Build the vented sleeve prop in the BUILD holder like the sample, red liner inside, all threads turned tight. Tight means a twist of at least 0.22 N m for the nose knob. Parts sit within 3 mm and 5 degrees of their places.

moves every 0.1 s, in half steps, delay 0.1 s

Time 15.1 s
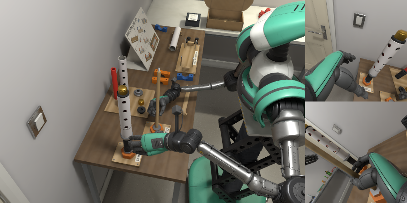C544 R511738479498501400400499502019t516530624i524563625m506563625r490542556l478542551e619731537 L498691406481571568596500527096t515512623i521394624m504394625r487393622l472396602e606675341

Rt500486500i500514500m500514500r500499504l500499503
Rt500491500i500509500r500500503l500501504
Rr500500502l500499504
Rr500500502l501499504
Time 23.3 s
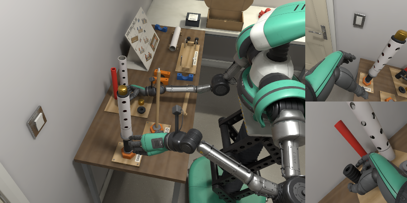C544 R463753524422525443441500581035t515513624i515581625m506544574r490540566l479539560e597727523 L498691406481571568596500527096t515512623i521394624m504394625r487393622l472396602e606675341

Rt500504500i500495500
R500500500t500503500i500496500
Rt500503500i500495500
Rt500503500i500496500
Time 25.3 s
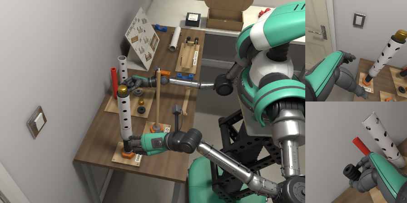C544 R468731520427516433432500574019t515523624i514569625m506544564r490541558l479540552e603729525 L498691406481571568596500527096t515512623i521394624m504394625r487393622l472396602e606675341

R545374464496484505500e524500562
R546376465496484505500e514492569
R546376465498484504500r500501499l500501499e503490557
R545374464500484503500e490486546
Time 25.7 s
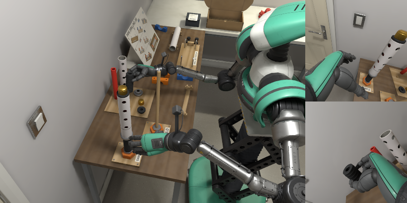C544 R478706513434512426425499566019t515523624i514569625m506545563r490541557l478541551e607729535 L498691406481571568596500527096t515512623i521394624m504394625r487393622l472396602e606675341

R544374462500484503500e478486532
R544374462500486503500e470484523
R545376464501486502500
R545374464502484499500
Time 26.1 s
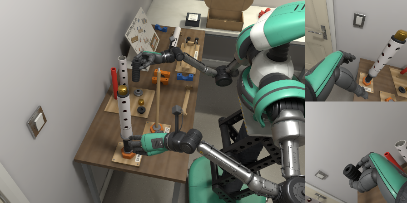C544 R487680505442511420419498559019t515523624i514569625m506545563r490542556l478542551e604726542 L498691406481571568596500527096t515512623i521394624m504394625r487393622l472396602e606675341

R546374461502482499500
R545376456503482498500
R546380454505482497500
R547386448507480495500
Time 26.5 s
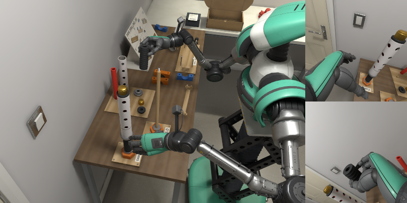C544 R497655496452514414413498549019t515523624i514569625m506545563r490542556l478542551e591720544 L498691406481571568596500527096t515512623i521394624m504394625r487393622l472396602e606675341

R550406438511476495500
R551430433513476494500
R544466437511480492500
R536492450508486494500
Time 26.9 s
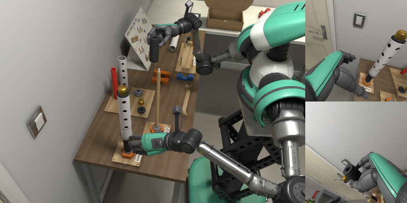C544 R507639484466522409406499535019t515523624i514569625m506545563r490542556l478542551e575708544 L498691406481571568596500527096t515512623i521394624m504394625r487393622l472396602e606675341

R521504471505494497500
hold
hold
R500500503500498500500
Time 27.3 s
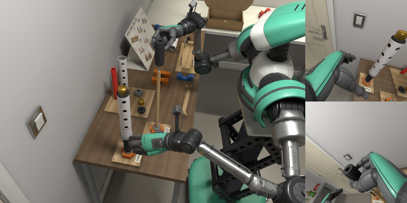C544 R511639478470526408405500531019t515523624i514569625m506545563r490542556l478542551e572705542 L498691406481571568596500527096t515512623i521394624m504394625r487393622l472396602e606675341

hold
hold
R501516502
R503534500500500503500
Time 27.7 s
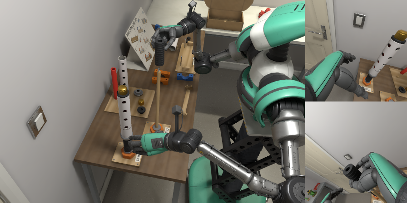C544 R511639479471526408405500530019t515523624i514569625m506545563r490542556l478542551e572705542 L498691406481571568596500527096t515512623i521394624m504394625r487393622l472396602e606675341

R503548500
R501552502
R500564500
R500576500e561542514
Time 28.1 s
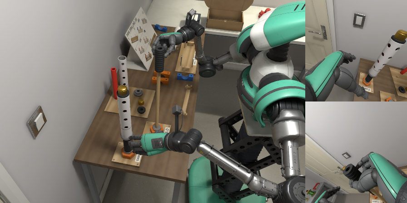C544 R512649479471525408405499530019t515523624i514569625m506545563r490542556l478542551e579712543 L498691406481571568596500527096t515512623i521394624m504394625r487393622l472396602e606675341

R502592499t501521494r500501500
R500606500
R500614500
R502614499
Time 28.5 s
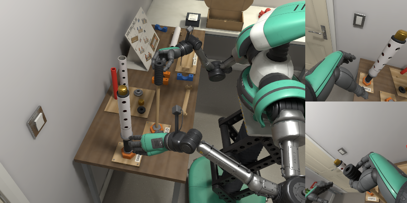C544 R511669479471525408405499530019t515523624i514569625m506545563r490543556l478542551e594721545 L498691406481571568596500527096t515512623i521394624m504394625r487393622l472396602e606675341

R502612499
R500612500502500499500
R500612500
R500614500
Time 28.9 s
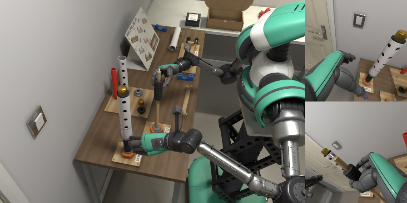C544 R511691479471526408405499530019t515523624i514569625m506545563r490543556l478542551e611727547 L498691406481571568596500527096t515512623i521394624m504394625r487393622l472396602e606675341

R500614500
R500612500
R500612500e530494518
R500612500
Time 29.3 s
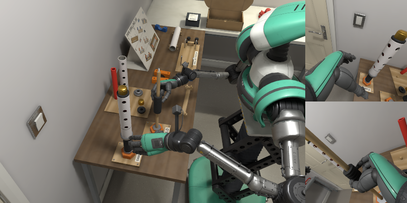C544 R511715478471526408405500530019t515523624i514569625m506545563r490543556l478542551e623728548 L498691406481571568596500527096t515512623i521394624m504394625r487393622l472396602e606675341

R500606500
R500596500
R500576500
R500556500
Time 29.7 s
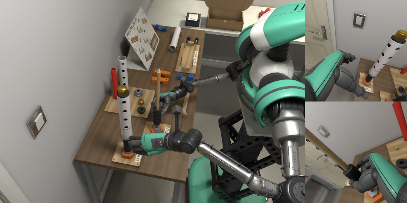C544 R511736478470526408405500531019t515523624i514569625m506545563r490543556l478542551e625726552 L498691406481571568596500527096t515512623i521394624m504394625r487393622l472396602e606675341

R500538500
R500530500
R500516500
hold
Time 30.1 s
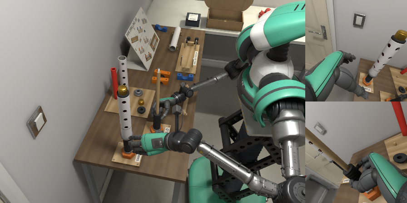C544 R511743478470525408405499531019t516523624i515569625m506545563r490543556l478542551e623725554 L498691406481571568596500527096t515512623i521394624m504394625r487393622l472396602e606675341

hold
R500506497
Rt499516496i502484496
Rt500506499i501495499
Rt500499500i500501500
Rt500499500i500501500
